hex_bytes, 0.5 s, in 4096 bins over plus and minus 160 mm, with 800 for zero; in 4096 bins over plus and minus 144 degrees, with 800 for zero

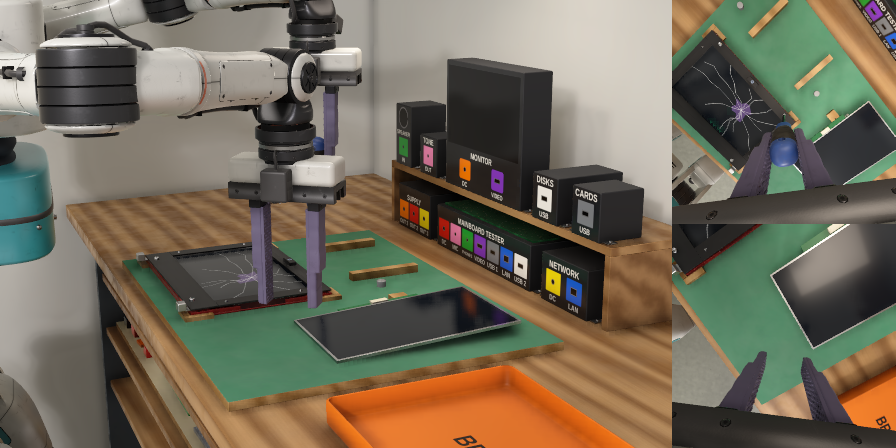R -61 391 1166, 0 100 0, 95 0 -30, 50. L -34 292 1429, 0 100 0, 98 0 -19, 31. Base. Camera 489, 0 25 97, 100 2 0

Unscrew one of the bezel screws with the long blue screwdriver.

8008008008008008009B68087F08057FF801B76FF3800800800
